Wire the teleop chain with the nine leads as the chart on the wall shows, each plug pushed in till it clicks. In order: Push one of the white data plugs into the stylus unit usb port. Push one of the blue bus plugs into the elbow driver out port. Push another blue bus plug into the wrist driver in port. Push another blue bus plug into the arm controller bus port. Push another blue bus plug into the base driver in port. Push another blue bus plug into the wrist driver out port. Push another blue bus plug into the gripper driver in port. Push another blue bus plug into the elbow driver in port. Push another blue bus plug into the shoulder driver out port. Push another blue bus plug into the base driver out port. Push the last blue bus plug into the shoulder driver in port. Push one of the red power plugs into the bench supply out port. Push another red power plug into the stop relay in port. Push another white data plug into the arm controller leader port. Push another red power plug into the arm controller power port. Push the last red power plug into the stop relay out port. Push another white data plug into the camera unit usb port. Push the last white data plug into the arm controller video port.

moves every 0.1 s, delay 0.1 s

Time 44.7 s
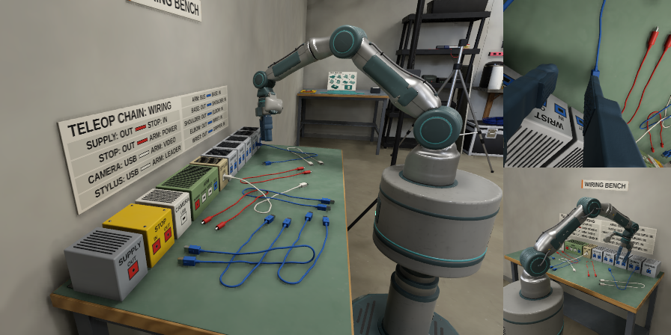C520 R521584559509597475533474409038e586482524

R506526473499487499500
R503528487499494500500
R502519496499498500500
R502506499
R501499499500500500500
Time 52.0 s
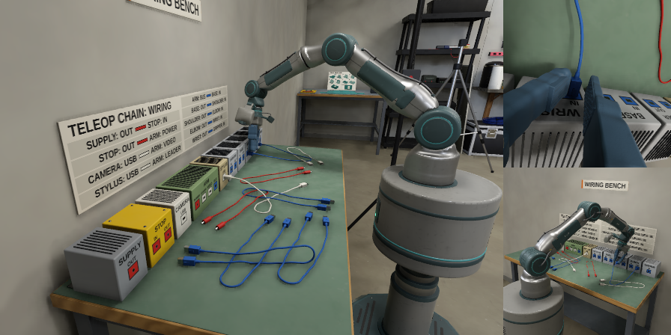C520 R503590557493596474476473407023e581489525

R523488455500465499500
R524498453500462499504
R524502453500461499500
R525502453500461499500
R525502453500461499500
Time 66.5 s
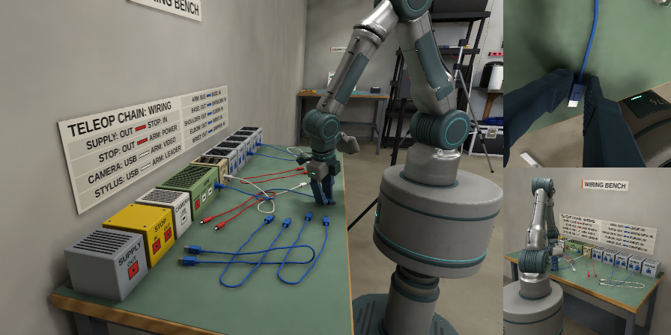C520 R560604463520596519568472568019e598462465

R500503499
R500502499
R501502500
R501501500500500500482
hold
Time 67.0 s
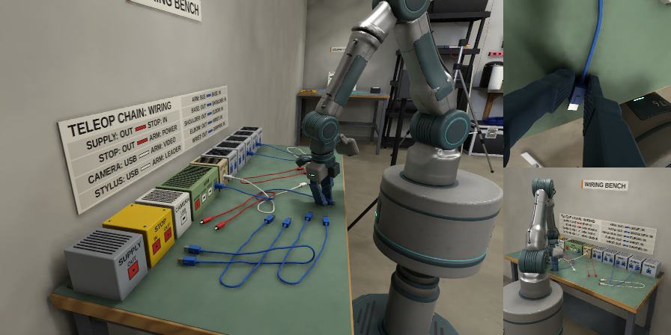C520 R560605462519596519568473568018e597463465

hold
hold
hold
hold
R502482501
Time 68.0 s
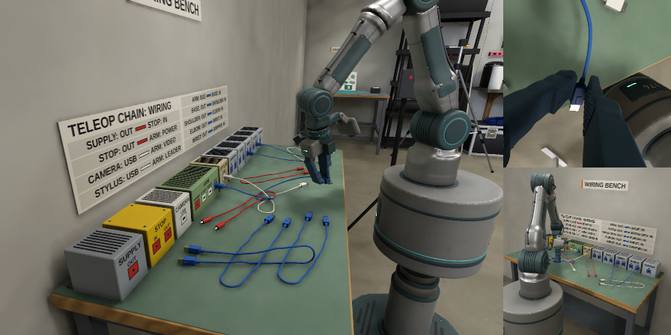C520 R555587469523596513584473547016e606457472

R478493535500539499500
R478495535500538500500
R478497534501538501500
R477498533501538501500
R476498532500538500500
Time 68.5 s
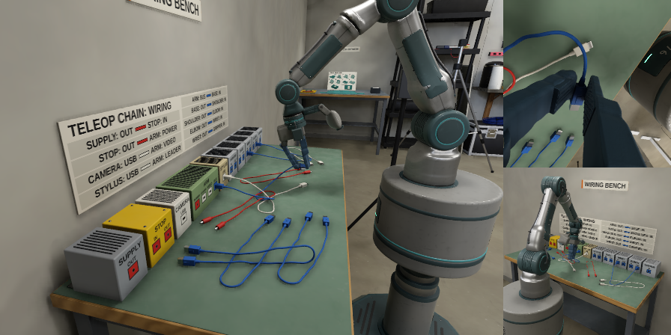C520 R543585488527596494594472479016e598461485

R476499532500538500500
R476500533500538501500
R475501532500538501500
R474502531500538501500
R474503531501538501500
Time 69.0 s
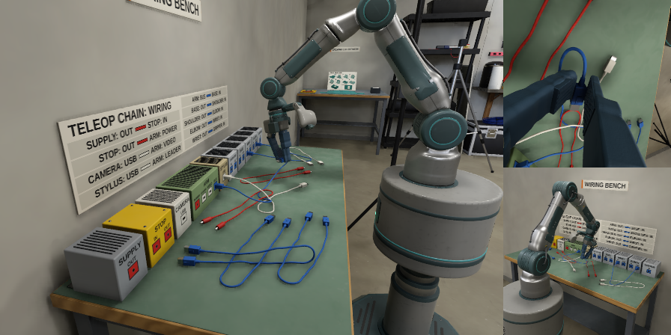C520 R529586505516596477556472422016e592467498

R474503531501538501500
R473503531500538501500
R470505532500537502500
R469508531501536501500
R468512527501528501500
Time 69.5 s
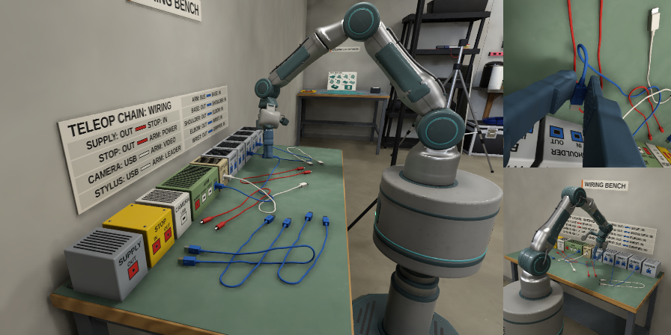C520 R514589522498596472492472404016e587473508

R469515521501519501500
R472517513501510501500
R477515507501504501500
R487509503
hold
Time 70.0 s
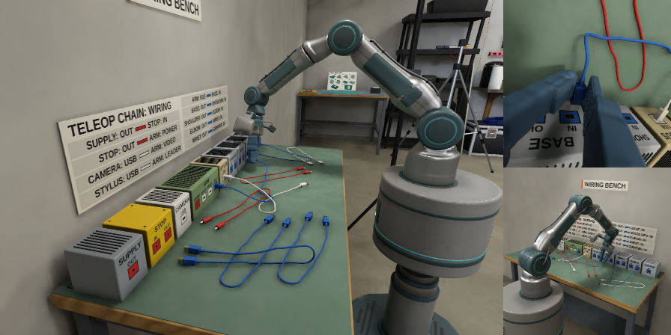C520 R501597530493596474474473407016e579482513

hold
R502499499500500501500
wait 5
R501498499
hold
hold
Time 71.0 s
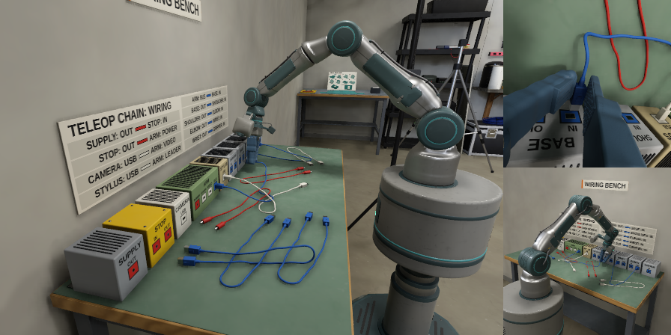C520 R500597530492596474474473407016e579483513

hold
R499499500
R497499501
R496499502
R496499503
R496498502
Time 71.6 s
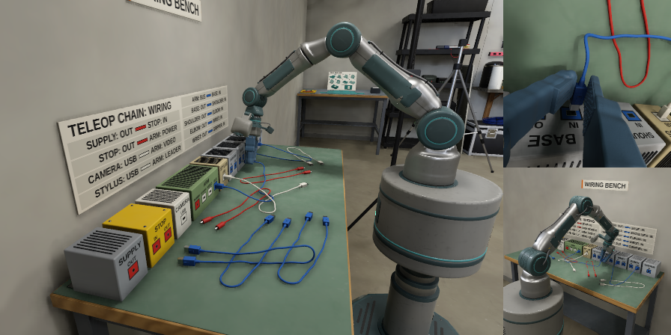C520 R498598530492596474474473407016e578484513

R496498501
R495498501
R495499502
R495499501
R493499501
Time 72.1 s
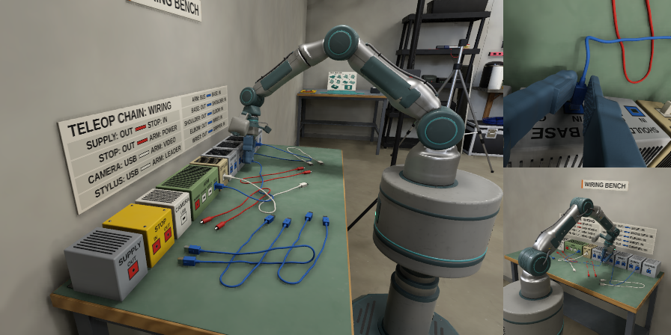C520 R497597531492596474474473407015e577486514

R492499502
R492499502
R493499501
hold
hold
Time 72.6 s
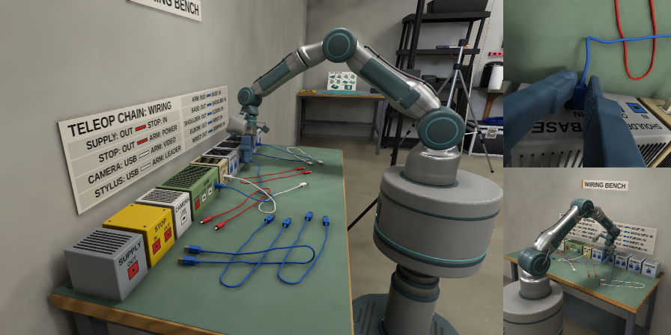C520 R495597532492596474474473407015e575488514

hold
R499499500
R501499499500500501515
R501499499500500501507
hold
hold
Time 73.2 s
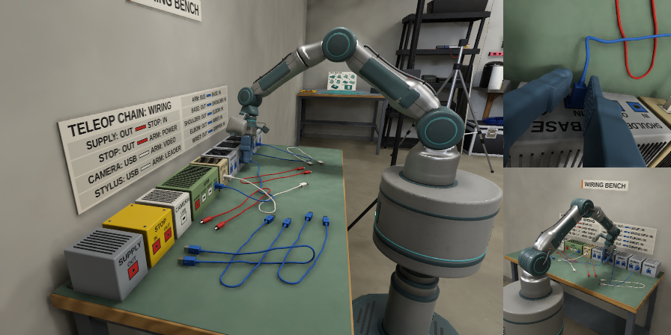C520 R494598532491596474474473407022e576487514

R502495499
R504479498
R505464492
R502463476500499500500
R497473457500498499503
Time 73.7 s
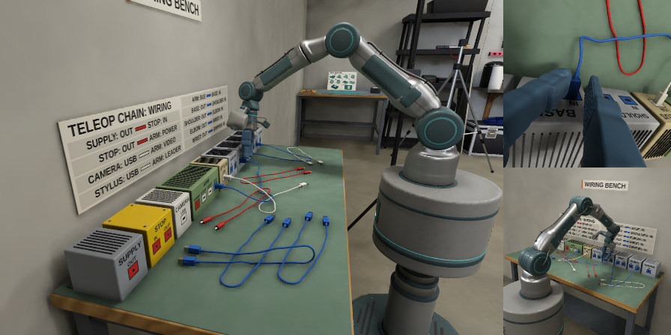C520 R495590530491596474474473407022e579483512

R491486444
R489495437500498500505
R489499435
R489499435499498500500
R489498436
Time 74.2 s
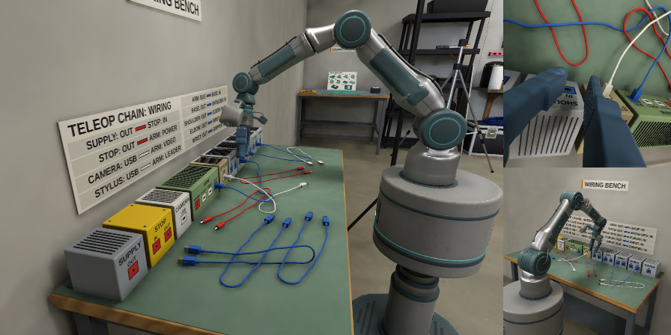C520 R490583498493596474477473406027e578478494

R489499436499498500503
R489499436
R489499436499498500500
R489498436
R489498436499498501504
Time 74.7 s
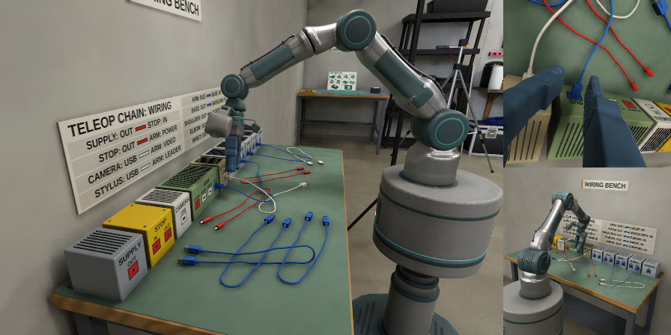C520 R482583463495596474480473406030e573481478

R489498435
R488498436500498500500
R488498436500498500500
R489499436499498501503
R490498436
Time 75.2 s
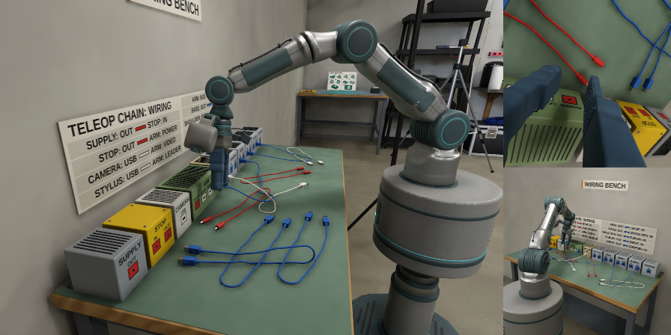C520 R475583428496597475483474405037e566492461

R489499437499498500500
R489506441
R491515449
R495525466499499501500
R498530484499499501503
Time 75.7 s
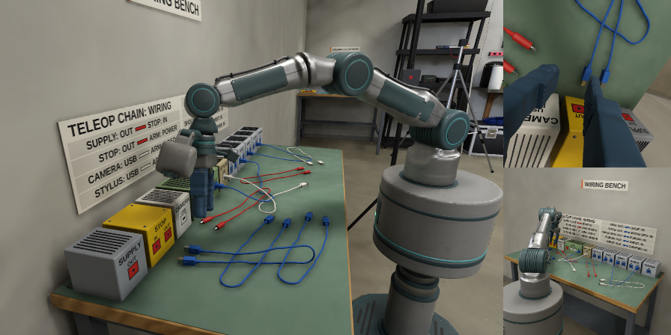C520 R469588397497597474485474405037e559513446

R500520496499500501503
R501506500
hold
hold
hold
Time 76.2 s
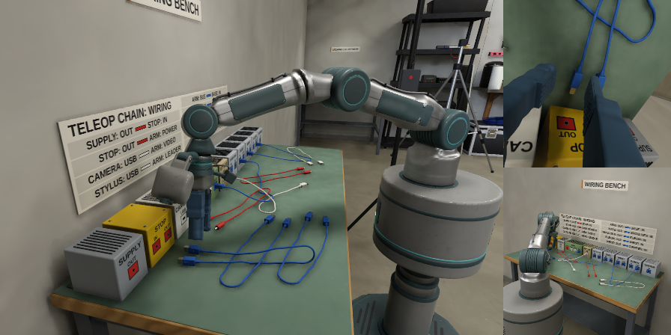C520 R468595394496596474486473405040e559516445

hold
hold
hold
R502498502
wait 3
R501508498499504500490
R501516496499508500500
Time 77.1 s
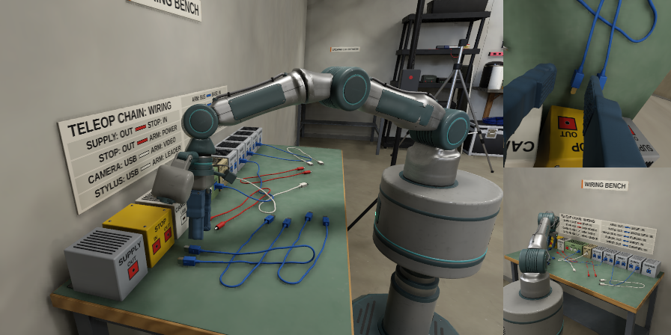C520 R468595395496596474486473405040e559516446

R501518498500506500500
R501511500
R502505503
R502500504
R503496505
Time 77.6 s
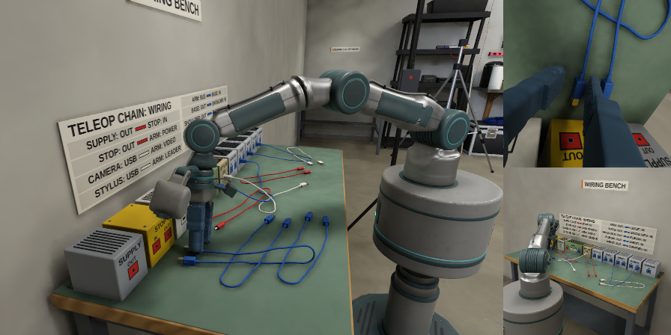C520 R468603394494596474479473406030e558517445

R503495505
R503494507
R503495509
R503496509
R504498508
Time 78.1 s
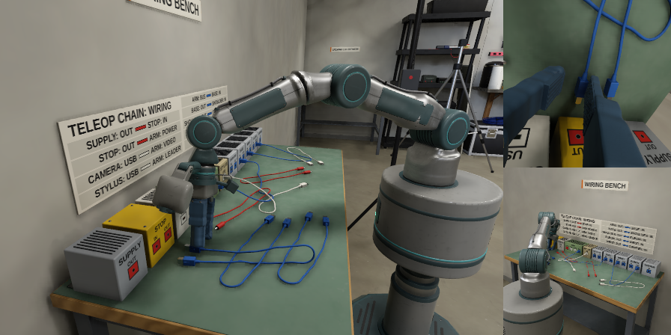C520 R469601398494596473479473406030e559513447

R504500508
R503499507500500500506
R502494502
R501488497500500500509
R501483494
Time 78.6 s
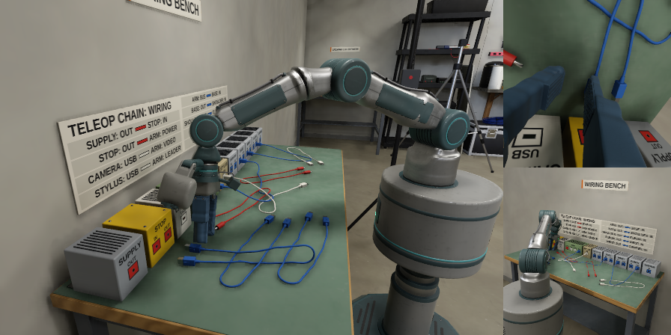C520 R469600400494596473479473406039e560511448

R502483494
R501488496
hold
hold
hold
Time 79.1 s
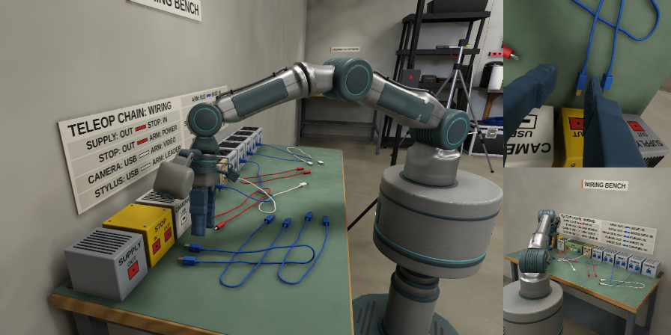C520 R469595398494596473478473406039e560510448

R500502494500500501475
R499507487
R498510484
R498509486500500500500
R500506492
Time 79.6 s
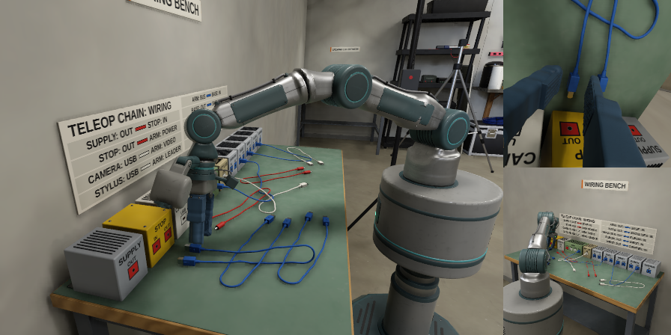C520 R468598393494596474479473406023e559516445

R501504497
hold
hold
R502499501
hold
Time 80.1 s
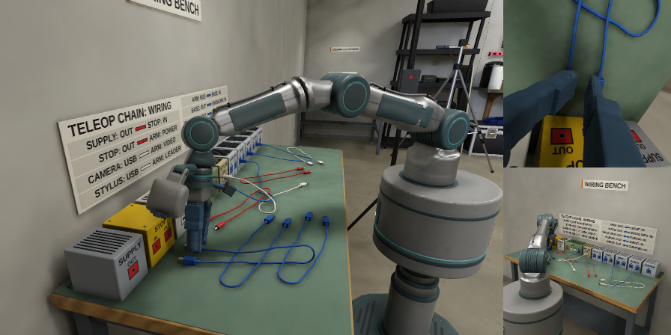C520 R467601391494596474479473406014e558519444

hold
R502499500
R502500500
R502501501
R502501501
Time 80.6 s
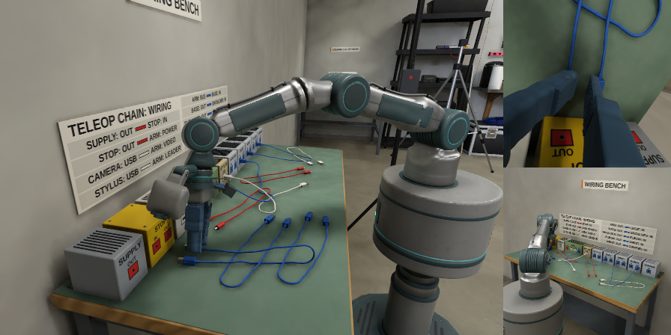C520 R467602391494596474479473406014e558520444

hold
R502500500
R502501500
R502501501
R502498501
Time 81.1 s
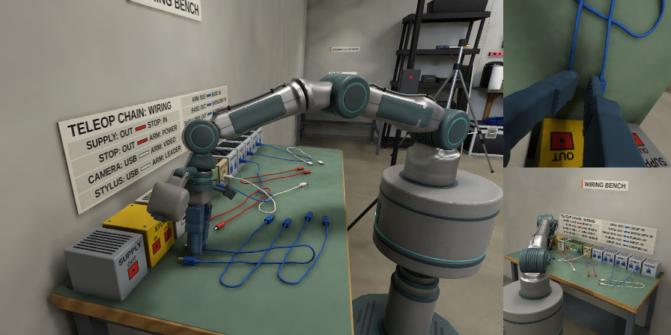C520 R468602391494596474479473406014e558520443

hold
hold
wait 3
R501499501
R501499502
R502499505
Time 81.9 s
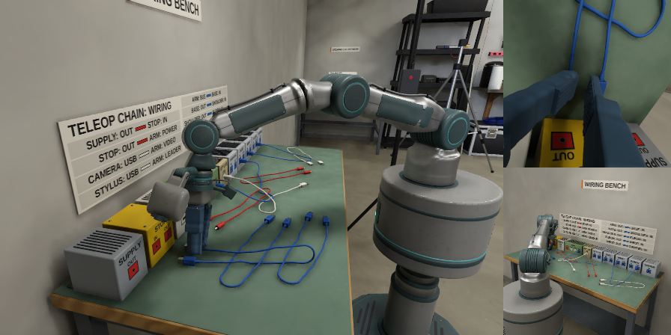C520 R467602391494596474479473406014e558520444

R503498507
R503498508
R503499508
R503500509
R503499508
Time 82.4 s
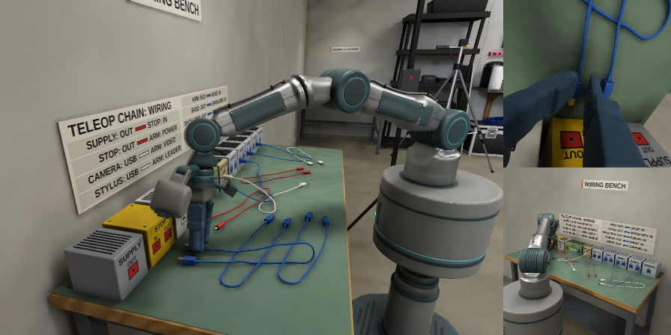C520 R468602394494596474479473406014e558517445

R503499507
R503500506
R503501506
R502501505
R502500503
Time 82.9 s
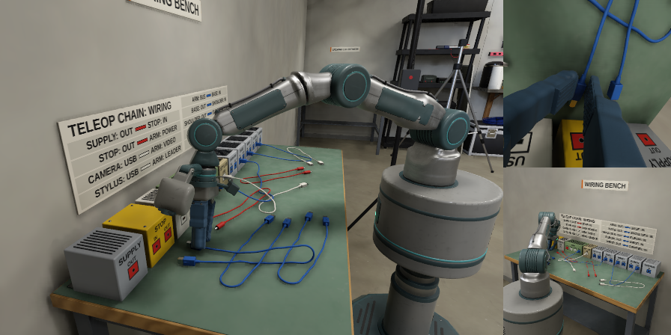C520 R469603398494596474479473406014e559514447

hold
R502499501
hold
hold
hold
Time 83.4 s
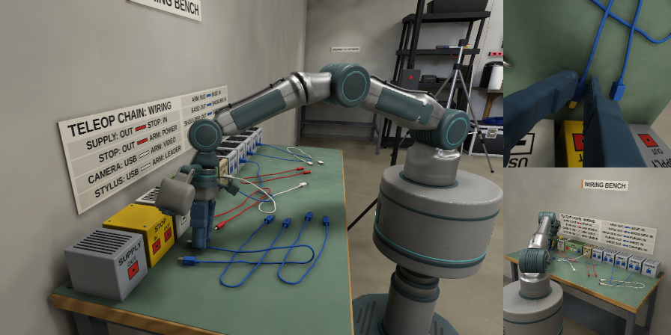C520 R469603398494596474479473406014e559514447

R499495500500507500500
R497491499500513500500
R497492495500510500500
R498495493
R500500495
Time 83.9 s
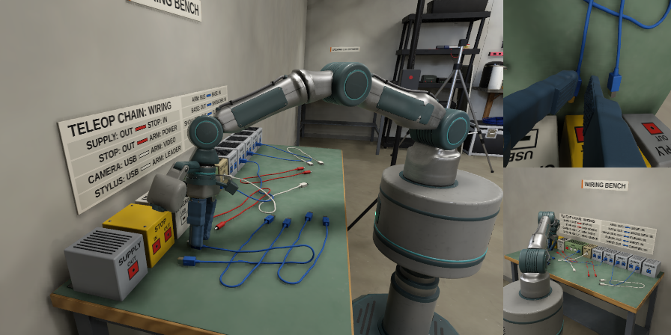C520 R467601396491596475467473410014e559514446

R501501499
R502501501
R502501502
R502500504
R503499506
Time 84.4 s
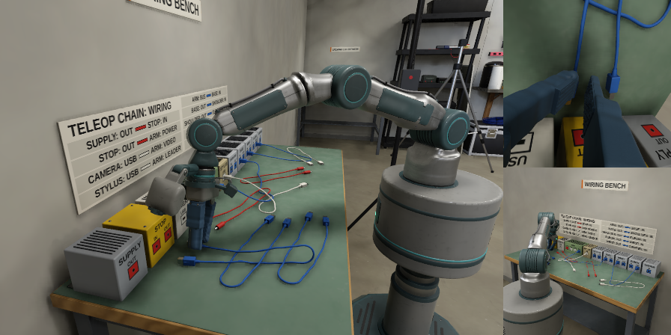C520 R467602396491596475467473410014e559515446

R504500508
R504500508
hold
hold
hold
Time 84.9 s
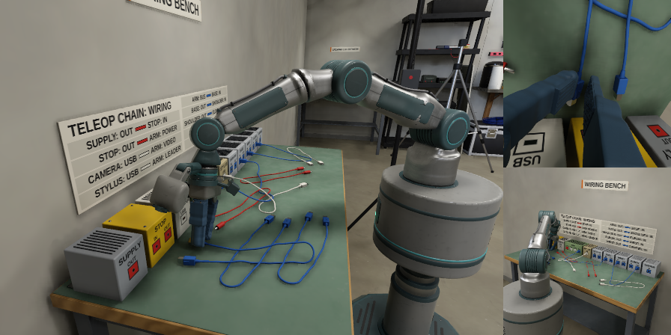C520 R468603399491596475467473410014e560512447

hold
hold
hold
hold
R503500503
R504501506
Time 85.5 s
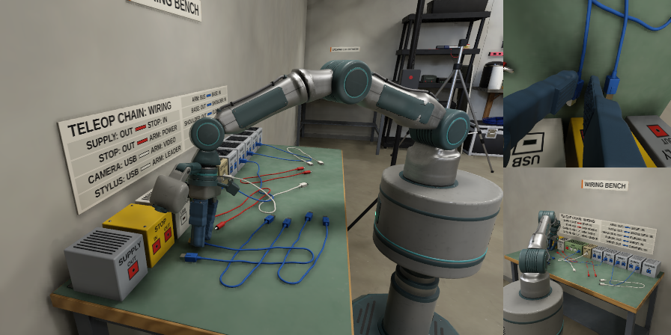C520 R468603399491596475467473409014e560511448

R504501507
R503501507500500500506
R502501504
R501502501
R501506499
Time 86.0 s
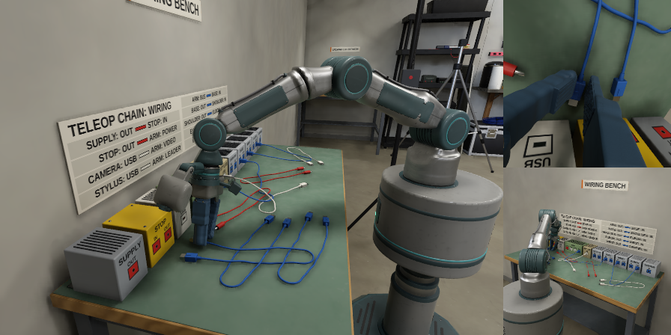C520 R469604402491596475467473409020e560510449

R501505499
R502502501
R502502501499500501480
hold
hold
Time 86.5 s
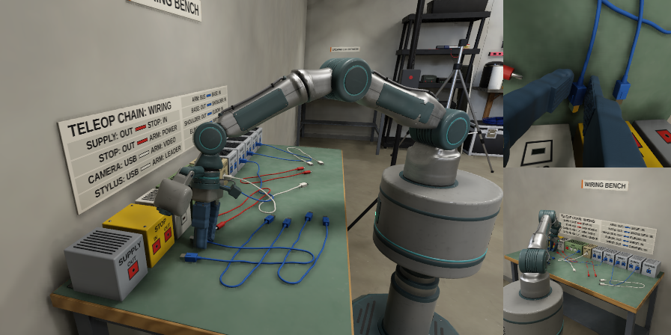C520 R469606402491596475467473410019e560510449

hold
hold
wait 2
R501500500500500500515
R501498500500500500517
R501495500
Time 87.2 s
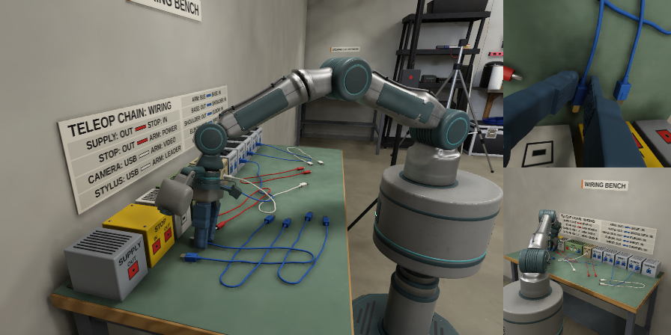C520 R469606402491596474467473410014e560510449

R501492501
R503495506
R503493506
R503492506
R504493506500500500504
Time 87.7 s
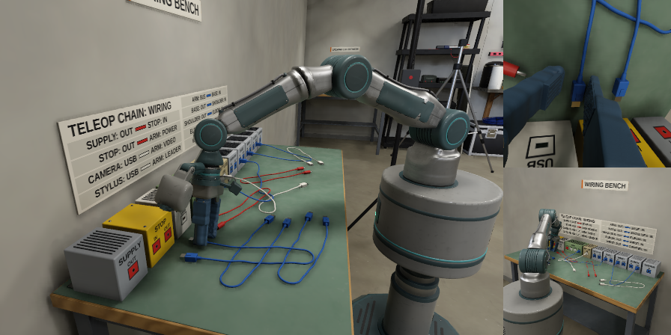C520 R469604402491596474467473410031e560508449

R505494508
R504493509500500500509
R503484506
R501477501
R501482500
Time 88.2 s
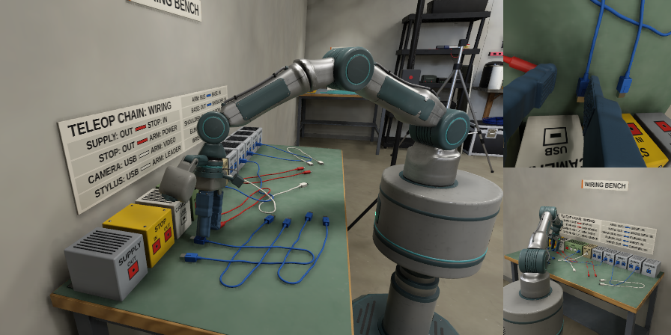C520 R470598406491596474467472410040e562503452

hold
hold
R502499500
R502500499500500500484
R500508494500497500500
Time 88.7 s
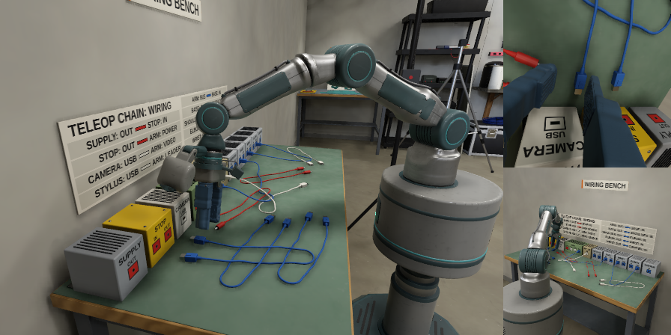C520 R470595406491596474467473410040e563502452

R498517490501493500500
R498519493
R500514498
R501507501
R501505501499500500496
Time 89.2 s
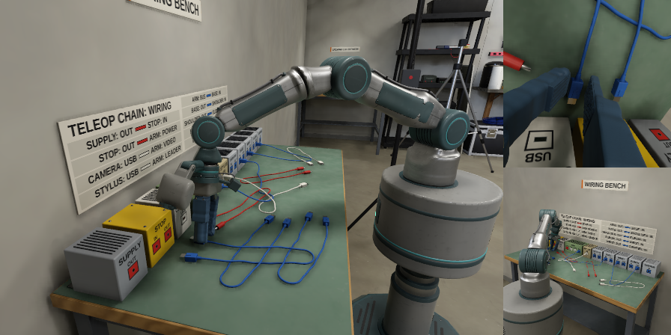C520 R469603403493596475473474407024e560510449

R501504501
R502503501
R502502501
R502502501
hold
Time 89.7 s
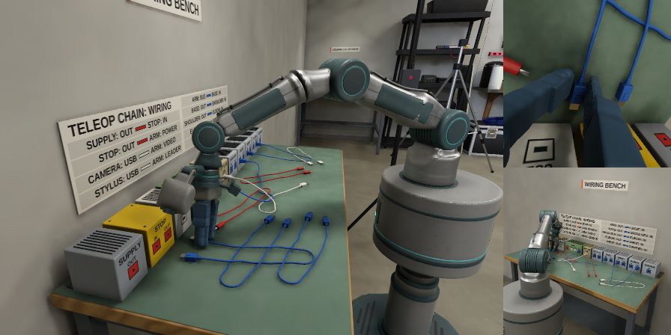C520 R469606403493596474473473408019e559511450

R502501501
R502501501500500500481
hold
hold
hold
hold
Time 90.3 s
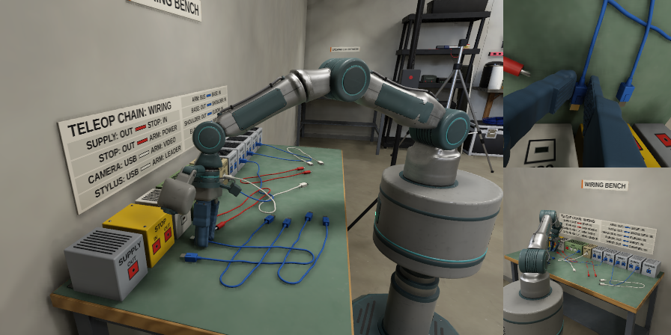C520 R469606403493596474473473408016e559511450

hold
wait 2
R502479500
R504458500
R508443498500502500500
R514443494500506500500
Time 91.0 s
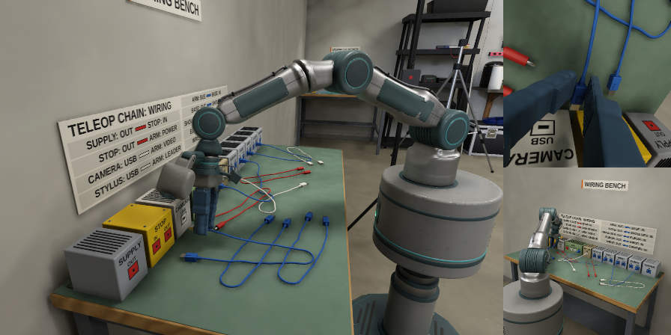C520 R471592403492596474472473408016e563503450

R523442488500512500500
R533443483500517500500
R539443480501520500500
R541444478501521500500
R541445478500522499500
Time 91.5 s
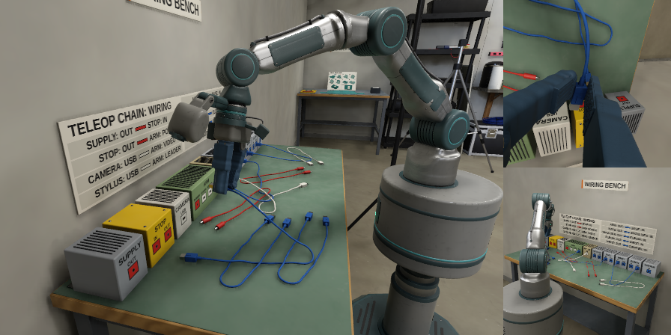C520 R487562393484596478444473421016e582479448

R541446478500523499500
R541446479500523500500
R542445478500522501500
R540442479496522504500
R537441481492523509500
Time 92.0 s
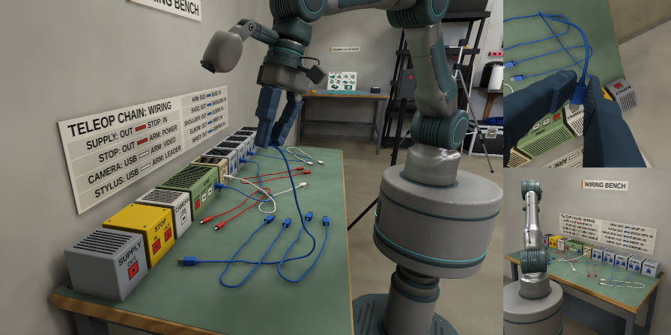C520 R506536382476596485420471448016e598467446

R533438484488523511500
R529436485487521510500
R522434488487520508500
R516433491486520507500
R510431495486519506500
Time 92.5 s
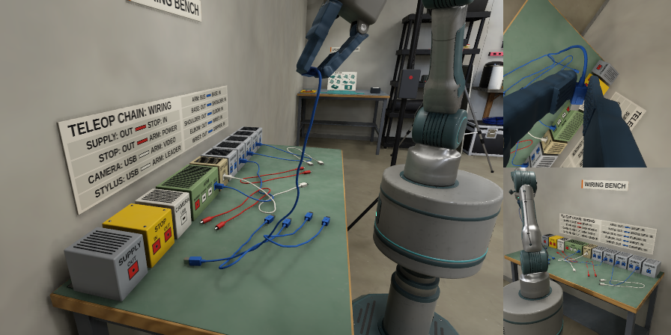C520 R520502374452585479414450492016e619455452

R506430498486517505500
R502430500487516505500
R500431503488516504500
R500435511489515502500
R502445522492513501500
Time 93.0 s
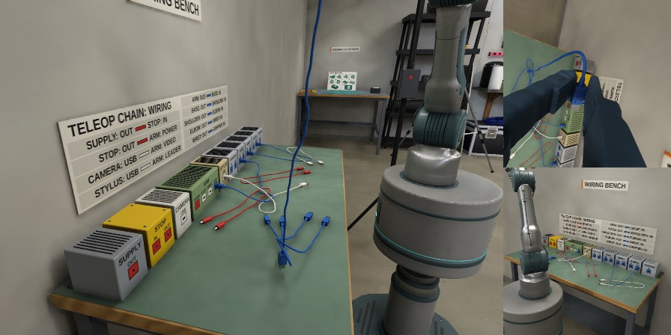C520 R522462374438575478423446534016e621455451

R506475544498509500500
R510504562504505499500
R513518572508502497500
R514521572510501493500
R512523569511501490500
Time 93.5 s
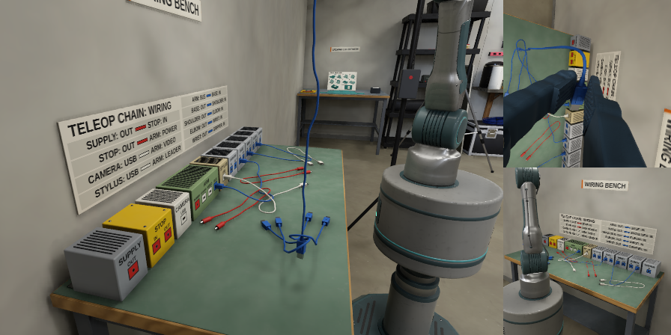C520 R526460402438577486425446539016e631450464

R512522569512501488500
R513517571512501487500
R513513572511501486500
R513511573509501485500
R513510573508501484500
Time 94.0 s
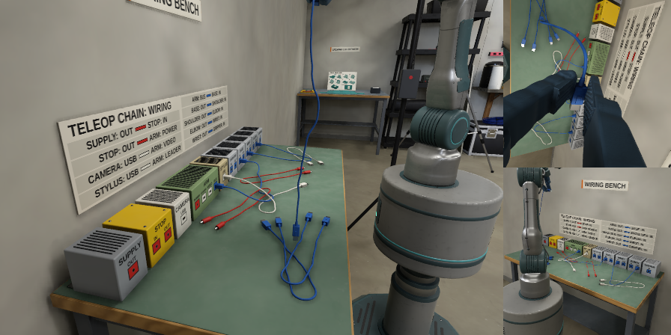C520 R533471444459591503414460531016e640448476

R513510573506500486500
R513511572504500489500
R516515569502500494500
R520520564
R528530554
